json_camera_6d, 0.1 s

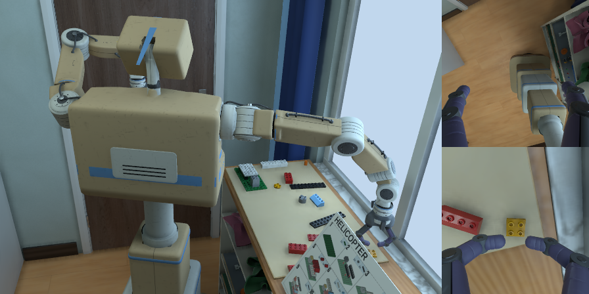R 528 344 1404, -3 89 46, 100 7 -7, 24, tips 0 -21 130, 0 20 131. L -327 -110 1643, -3 89 46, 99 8 -10, 126, tips 0 75 146, 0 -74 147. Base. Camera 1857, 3 -88 -46
{"right": {"position": [0.528, 0.344, 1.404], "rotation": [0.095, -0.456, 0.885, 0.995, 0.067, -0.072], "gripper": 0.024, "thumb": [0.000, -0.021, 0.130], "index": [0.000, 0.020, 0.131]}, "left": {"position": [-0.327, -0.110, 1.643], "rotation": [0.125, -0.457, 0.881, 0.992, 0.083, -0.097], "gripper": 0.126, "thumb": [0.000, 0.075, 0.146], "index": [0.000, -0.074, 0.147]}, "base": [0.000, 0.000, 0.000]}

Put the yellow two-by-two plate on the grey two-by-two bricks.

{"right": {"position": [0.528, 0.348, 1.406], "rotation": [0.096, -0.456, 0.885, 0.995, 0.065, -0.074], "gripper": 0.025, "thumb": [0.000, -0.021, 0.130], "index": [0.000, 0.020, 0.131]}, "left": {"position": [-0.327, -0.110, 1.643], "rotation": [0.125, -0.455, 0.882, 0.992, 0.082, -0.098], "gripper": 0.126, "thumb": [0.000, 0.075, 0.146], "index": [0.000, -0.074, 0.147]}, "base": [0.000, 0.000, 0.000]}
